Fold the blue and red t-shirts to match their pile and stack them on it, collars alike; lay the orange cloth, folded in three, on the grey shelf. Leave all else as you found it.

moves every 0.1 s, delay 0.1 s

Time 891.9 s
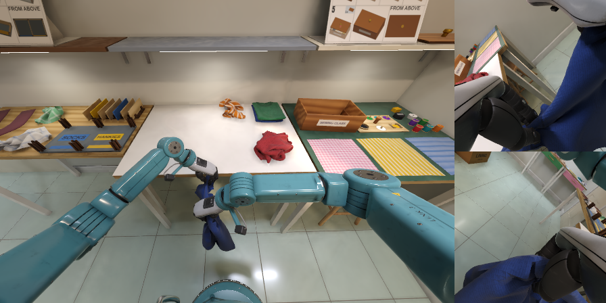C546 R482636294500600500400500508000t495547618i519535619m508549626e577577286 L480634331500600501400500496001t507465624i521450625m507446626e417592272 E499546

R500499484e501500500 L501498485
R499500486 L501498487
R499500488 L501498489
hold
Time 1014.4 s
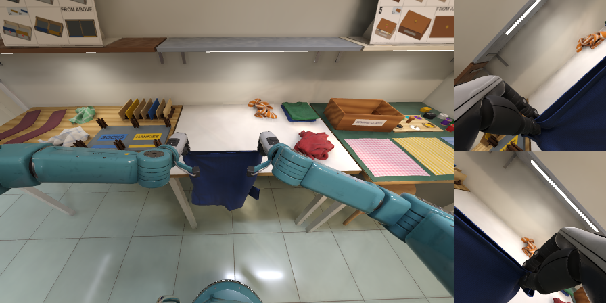C546 R531602345500591542499458591000t513543625i522550626m502552626e597582273 L461602344499591542501542409000t513455625i523448626m501450627e394551284 E499546

R500524526 L499524527
R499523528 L499523528e512509507
R499520530 L499520530e513507507
R500518530 L499518530e514507507
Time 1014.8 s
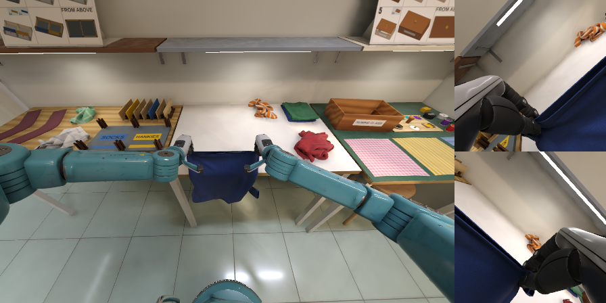C546 R531613357500591542499458591000t513543625i522550626m502552626e593584275 L461613356499591542501542409000t513455625i523448626m501450627e399555286 E499546

R500513524 L499513524
R500509517 L499509517
R500503510 L499503510
hold
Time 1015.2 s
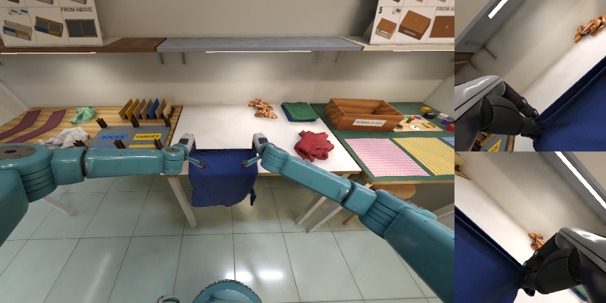C546 R531619365500591542499458591000t513543625i522550626m502552626e589584277 L461619365499591542501542409000t513455625i523448626m501450627e403557288 E499546

hold
hold
hold
B507500500
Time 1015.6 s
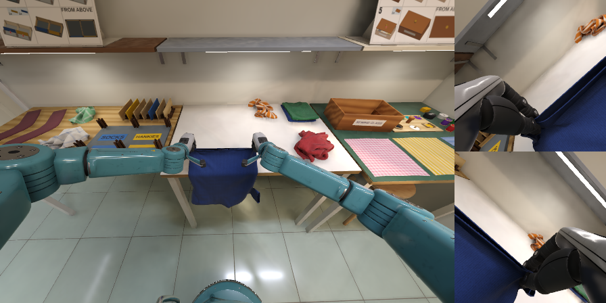C546 R531619366500591542499458591000t513543625i522550626m502552626e589584278 L461618365499590543501543410000t513455625i523448626m501450627e403557288 E499546

B519500501
L500502502499500500500 B534500501
B546500501
B553500501
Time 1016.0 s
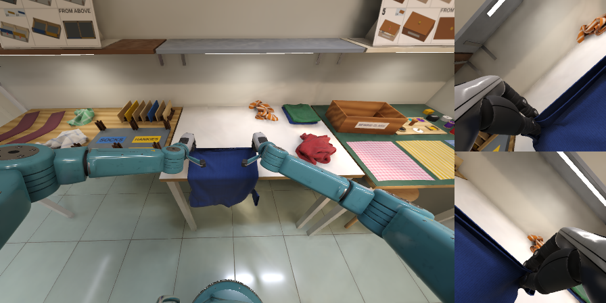C546 R531618366500590543499457590000t513543625i522550626m502552626e589584281 L461618365499591542501542409000t513455625i523448626m501450627e403557291 E499546

B557501501
B557501501
B552501502
B544500501
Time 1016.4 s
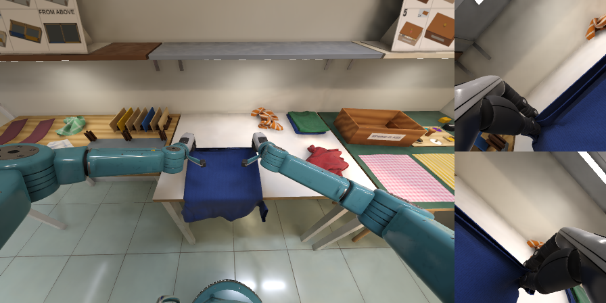C546 R531619366500591542499458591000t513543625i522550626m502552626e589584280 L461619365499591542501542409000t513455625i523448626m501450627e403557290 E499546

B533500501
B520500501
hold
hold
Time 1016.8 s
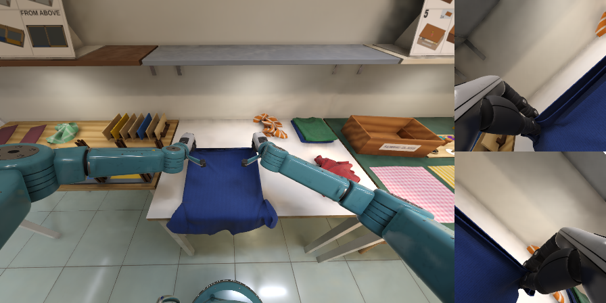C546 R531619366500591542499458591000t513543625i522550626m502552626e589584277 L461619365499591542501542409000t513455625i523448626m501450627e403557287 E499546

hold
hold
hold
hold
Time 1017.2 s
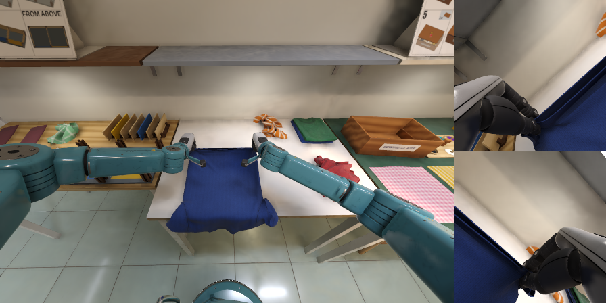C546 R531619366500591542499458591000t513543625i522550626m502552626e589584277 L461618365499591542501542409000t513455625i523448626m501450627e403557288 E499546

hold
R500500500 L500500500 B501500500
B510500500
B524500500
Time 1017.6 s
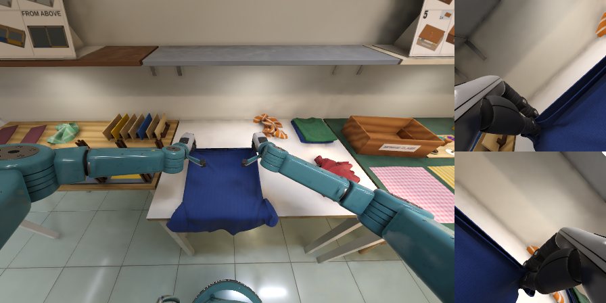C546 R531618366500590543499457590000t513543625i522550626m502552626e589584279 L461618365499591542501542409000t513455625i523448626m501450627e403557290 E499546

B539499500
B549499500
B553499501
B552499501
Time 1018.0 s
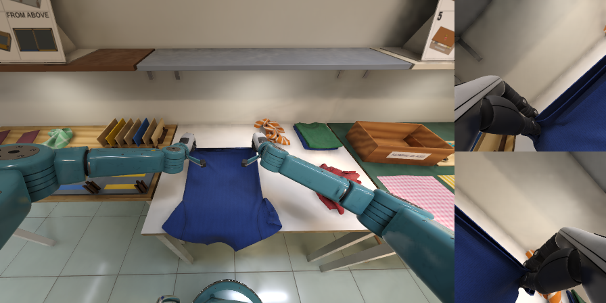C546 R530619366500591542499458591000t513543625i522550626m502552626e589584281 L461618365499591542501542409000t513455625i523448626m501450627e403557291 E499546

B546499500
B535500500
B520500500
hold
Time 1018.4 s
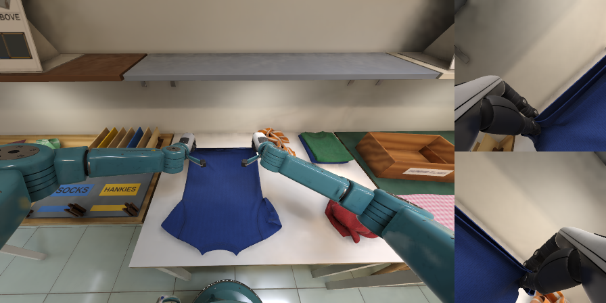C546 R530619366500591542499458591000t513543625i522550626m502552626e589584277 L461619365499591542501542409000t513455625i523448626m501450627e403557288 E499546

hold
hold
hold
hold
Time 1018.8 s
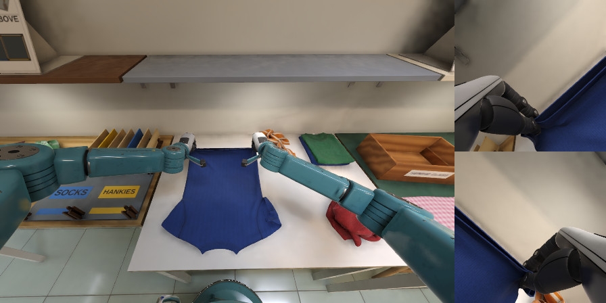C546 R530618366500591543499457591000t513543625i522550626m502552626e589584278 L461618365499591542501542409000t513455625i523448626m501450627e403557288 E499546

hold
hold
R500503502498500500500 L500503503498500500500
R501507505496500500500 L500507506497500500500
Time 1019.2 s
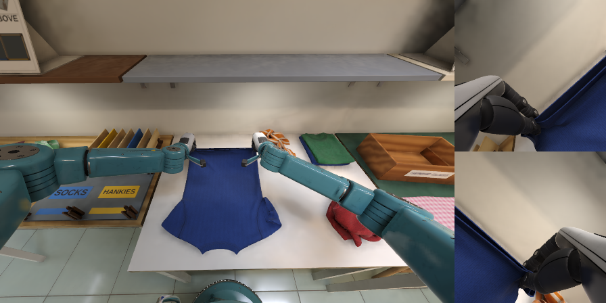C546 R531619366500591542499458591000t513543625i522550626m502552626e588584278 L461619365499591542501542409000t513455625i523448626m501450627e404557288 E499546

R501510507495501500500 L500510509495501500500
R501513509493501500500 L500514510493501500500
R501514510491500500500 L500515511491500500500
R501514511491500500500 L499515511490500500500
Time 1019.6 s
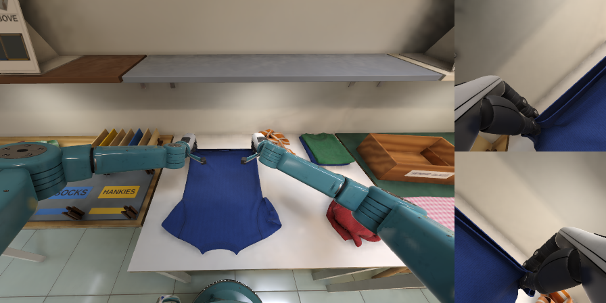C546 R531624369500594534500466594000t513543625i522550626m502552626e585583281 L462624369500594534500534406000t513455625i523448626m501450627e408558290 E499546

R501514511490500500500 L499514511490500500500
R499514510489500500500 L499514511489500500500
R499514510489500500500 L498513510489500500500
R499513510489500500500 L498512510489500500500
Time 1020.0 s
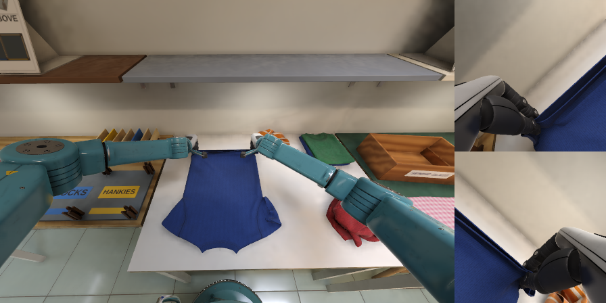C546 R531630373500598519500481598000t513543624i522550626m502552626e578580285 L461630373500598518500518402000t513455625i523448626m501450627e415557293 E499546

R499509507491500500500 L498509508491500500500e517497506
R499505505494500500500 L499505505494500500500e512497504
R500503502497500500500 Le505498502
R500500501 L499501500
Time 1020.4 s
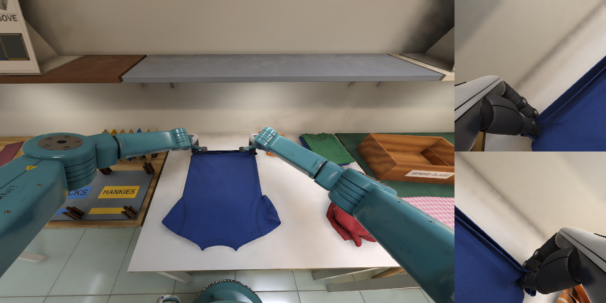C546 R530634375500600507500493600000t513543624i522550626m502552626e573578288 L461634375500600507500507400000t513455625i523448626m501450627e420557295 E499546

hold
hold
R500501501 L499500501t506467484
R500501502t505521491i498487494m502495496 L499500502t505478490i497516493m503506495
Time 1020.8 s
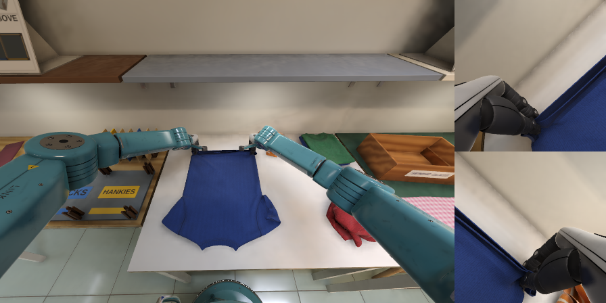C546 R530634376500600507500493600000t513543624i522550626m502552626e572578289 L461634375500600507501507400000t513455625i523448626m501450627e420557295 E499546

R500500503t503497499i499507500m501511499 L500500503t503505499i499495499m502490499
R501499503t502476501i499522500m501520500 L500500503t502524500i499479500m502478499
R501498503t502473500i498525499m501517499 L501499503t502528499i497476499m501478498
R500498504t501474500i498521499m501515500 L501498503t501527499i497478499m501483499
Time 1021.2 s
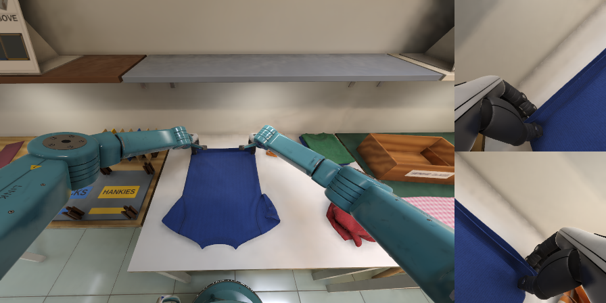C546 R530633377500600507500493600025t515527625i522567626m503568626e571577289 L460633377500600507501507400024t515471625i522433626m503431626e421557295 E499546

R499498503t500489499i499510499m501508499 L501498503t500513499i498490499
R499498503t500497500i500502500 L500498503t499504500i499498500
R500496502t500501500m500502500 L500496502
R500494501 L500494502i501501500
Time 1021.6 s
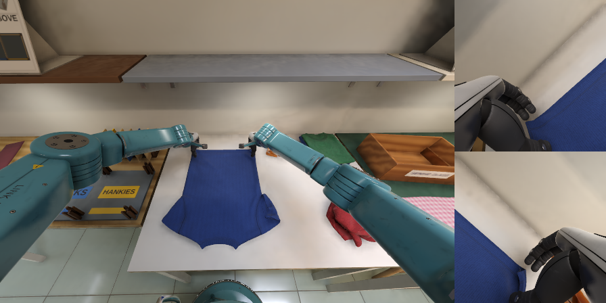C546 R530632378500600507500493600045t515516624i521576625m504576625e570576290 L461632378500600507500507400045t515484624i520423625m504424625e422556295 E499546

R500490500 L500490500t500499500
R500486499 L500486499
R500483498 L500482498
R500481497e509492502 L500481497
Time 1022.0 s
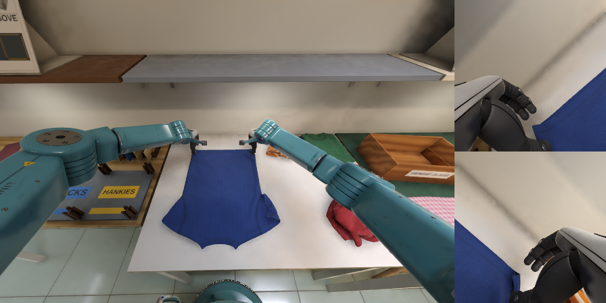C546 R530627378500600507500493600044t515517624i521576625m504576625e573575290 L461627377500600507500507400044t515483624i521424625m504424625e419553296 E499546

R500482496 L500482496
R500485497 L500485497
R500493498 L500492498
hold
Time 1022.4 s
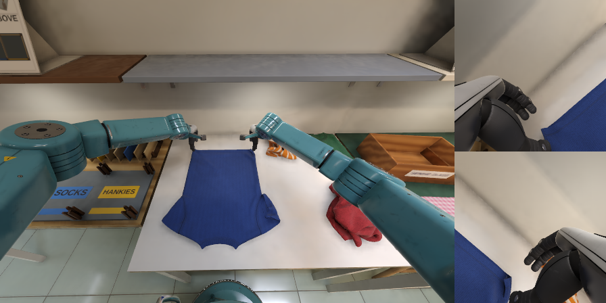C546 R530621377500600507500493600044t515517624i521576625m504576625e575573291 L461621376500600507501507400044t515483624i521424625m504424625e416550295 E499546

R500500500
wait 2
B507500500
B517500500
B521500500
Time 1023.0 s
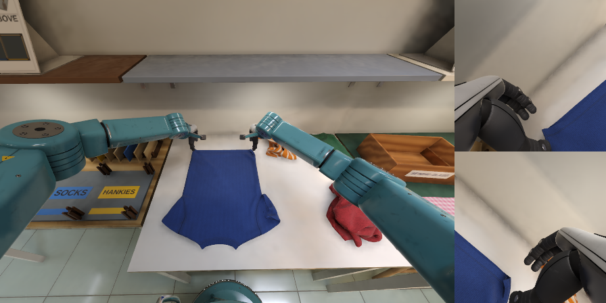C546 R530620377500600507500493600044t515517624i521576625m504576625e575573293 L461620377500600508501508400044t515483624i521424625m504424625e416550298 E499546

B514500500
hold
hold
hold
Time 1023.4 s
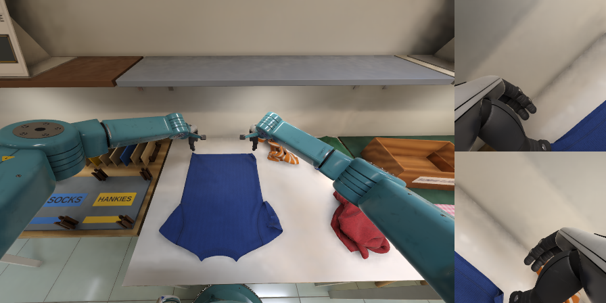C546 R530621377500600507500493600044t515517624i521576625m504576625e575573291 L461621376500600507501507400044t515483624i521424625m504424625e417550295 E499546

hold
hold
hold
hold
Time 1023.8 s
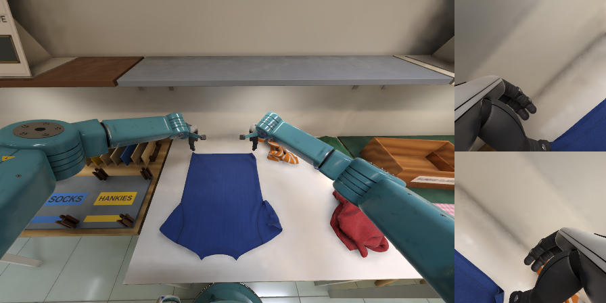C546 R530621376500600507500493600044t515517624i521576625m504576625e575573291 L461621376500600507501507400044t515483624i521424625m504424625e417550295 E499546

hold
R500500498499496500500t500504500i500496500m500496500 L503498491499504500500
R500501496499491500500t500507499m500498499 L506495480499509500500
R499501494499486500500t500502500i500499500m500498500 L510492470498513500500
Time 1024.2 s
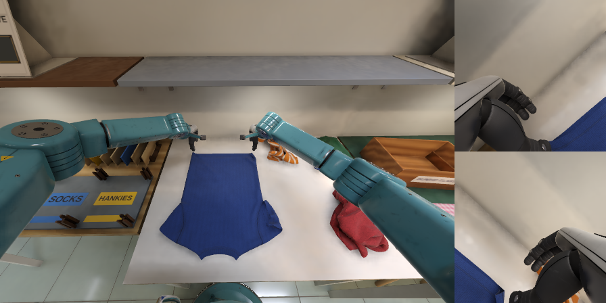C546 R530621376500600506496494600041t515519624i521574625m504575625e577573290 L462620373500600506496506400044t515483624i521424625m504424625e413548294 E499546

R499501492498483499500t500505500i500497500m500498500 L514491464497516501500
R499501492497482499500t501513497i500491498m500495499 L517490461497518501500e481486493
R500502492497482500500t500501500i500498500m500499500 L519492459497519500500e485487494
R499502492497482500500t500496500i500502500 L522493459497519500500
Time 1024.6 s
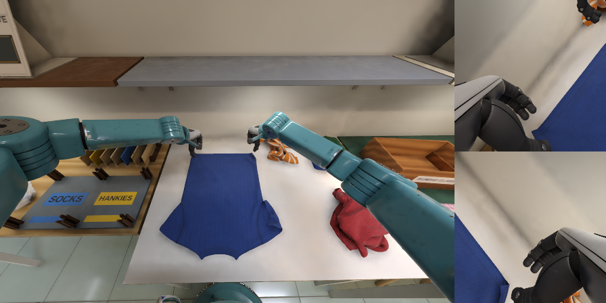C546 R530621372500600503471497596026t516528623i521568624m504571625e581572289 L468616358500600504473504404044t515483624i521424625m504424625e405543291 E499546

R499502492498482500500t499492502 L524494459497519500500
R499502493499481500500 L526496459498519501500
R499502493499482500500 L528498459498519500500
R499502493499483500500 L531500460499519500500e505496503
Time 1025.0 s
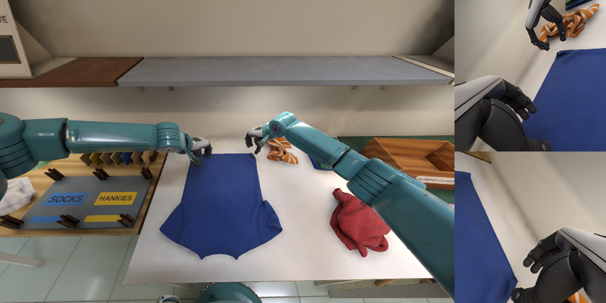C546 R529622369500600501446499584036t515521625i521572625m504572625e583571289 L478614340500600501447501415044t515483624i521424625m504424625e402542290 E499546

R499503494500483500500 L533501461499518500500e511496506
R499503494500483500500 L536501462499518500500
R499503494500483500500 L537502464499518500500
R499503494500484500500 L539503466500517500500
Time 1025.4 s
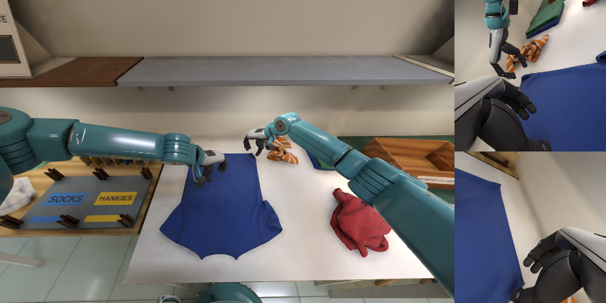C546 R529623366500600500427500568036t515521625i521572625m504572625e582571289 L493614323500600500426500433044t515483624i521424625m504424625e408541293 E499546

R499503495500485500500 L540504467500516500500
R499503495500486500500 L541505469499516500500e532503510
R499502496500486500500 L542506471499516499500e537501510
R499502496500487500500 L543506473500515499500e538504508
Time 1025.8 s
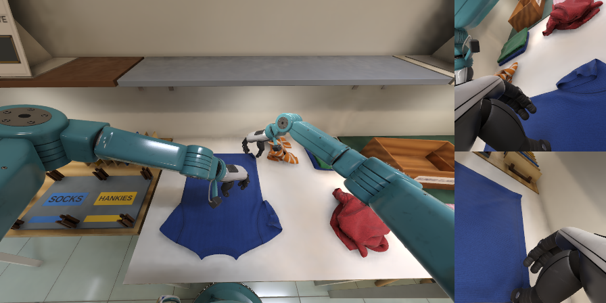C546 R528625364500600500413500550036t515521625i521572625m504572625e580571290 L510616309499600500412499453044t515483624i521424625m504424625e422543297 E499546

R499503497500487500500 L544507474500515500500e540506506
R499502497500488500500 L545508475500514500500e543506504
R499503497499489500500 L544509477500513499500e543506501
R499502498499491500500 L535507482500511499500e534506499
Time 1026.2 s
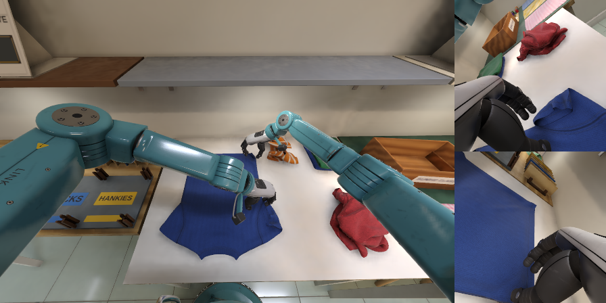C546 R528626363500600500406500533036t515521625i521572625m504572625e576570292 L529619298499600500404499473044t515483624i521424625m504424625e441545299 E499546

R499501499500494500500 L524505488500508500500e522509498
L512503494
hold
hold
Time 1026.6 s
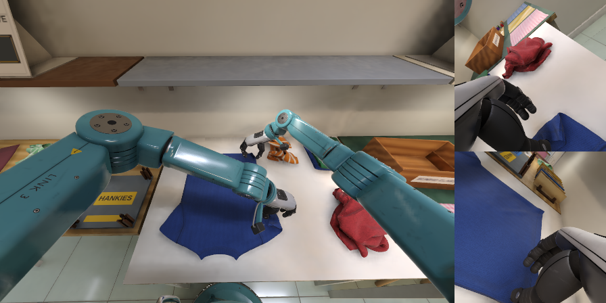C546 R527626362499600500403499526036t515521625i521572625m504572625e574569292 L538621294499600500402499482044t515483624i521424625m504424625e447547298 E499546

hold
R500502501 L499503500t500499500
R500505501500499499500 L499508500t501493500i499504500m500502500
R500507501 L498512501t500498500i500502500
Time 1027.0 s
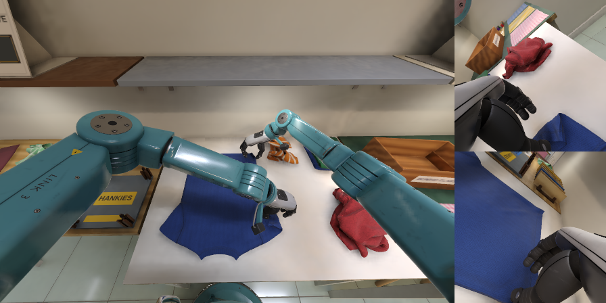C546 R528627362500600500403500526036t515521625i521572625m504572625e573569293 L538622294500600500402500482044t515483624i521424625m504424625e446549298 E499546

R500509500 L497514501t500494500i500504500
R500510500 L498515501t501487497i500509498m500505499
R500511501 L499516501t500499500i500501500m500500501
R499511501 L499516500t500504501i500498501m500500501e498516497
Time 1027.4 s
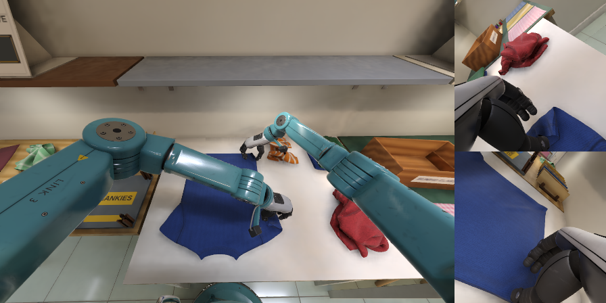C546 R528631363500600500403500525036t515521625i521572625m504572625e570570293 L537628294500600500402500482029t516473623i521431624m504427624e446553298 E499546

R499511500 L499515500i500495501e496520495
R500509500 L499512501e497516496
R500507500 L500508500t500502500
hold
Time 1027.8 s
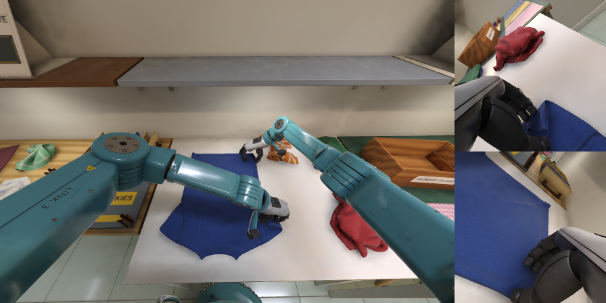C546 R527635363500600500403500525036t515521625i521572625m504572625e567571293 L536634294500600500402500482038t515479625i521427625m504426626e446560296 E499546

L500501500
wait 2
R499501500t500507500i500496501m500496501 Lt500494500i500504500m500506500
R498501501 L499500500
R497501501i500496500m500496500 L497500500i500504500m500506500
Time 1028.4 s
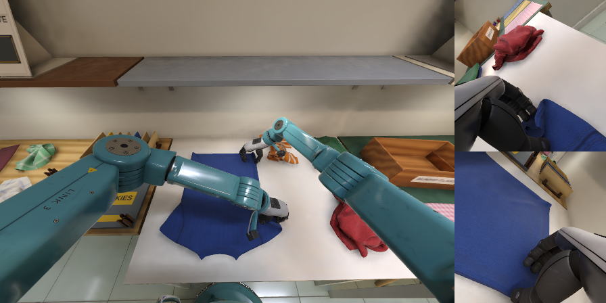C546 R527635363500600500403500525032t515524625i521571626m504571625e566570293 L536635294500600500402500482034t515478625i521428625m504429626e445560296 E499546

R497502501t500506500i500493500m500494500 L497500500t500495500i500504500m500506500
R497502501t500505500 L498500500t500496500i500504500m500506500
R497501501t500505500i500495500m500495500 L498500500t500495500i500504500m500506500
R497502501t500505500i500493500m500495500 L498500500t500495500i500505500m500506500
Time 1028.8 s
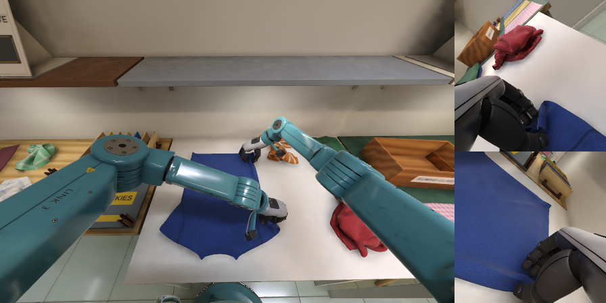C546 R526635363500600500403500525019t515531625i521564626m504565625e564570294 L535635294500600500402500482022t515472625i521433625m504436626e444560296 E499546

R497502501t500505500i500493500m500495500 L498500499t500495500i500505500m500506500
R497501501t500505500i500494500m500495500 L498500499t500495500i500505500m500506499
R497502501t500506499i500493499m500495500 L498501500t500495500i500505500m500506499
Rt500506499i500493499m500495500 L498501500t500495500i500505500m500506500
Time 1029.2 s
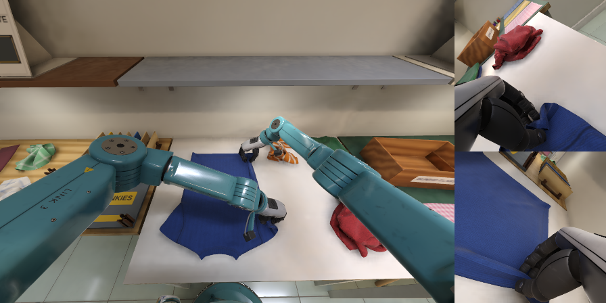C546 R524635364500600500403500525008t515535625i521558626m504559625e562569294 L534635294500600500402500482011t515467625i521439625m504442626e443560296 E499546

R499502500t500506500i500494500m500495500 L497501500t500495500i500505500m500505500
Rt500506500i500494500m500495500 L498500500t500494500i500505500m500506500
Rt500507500i500493499m500494500 Lt500494499i500506499m500507499
R500502500t500504499i499493498m500494500 Lt500492499i500506500m500507499
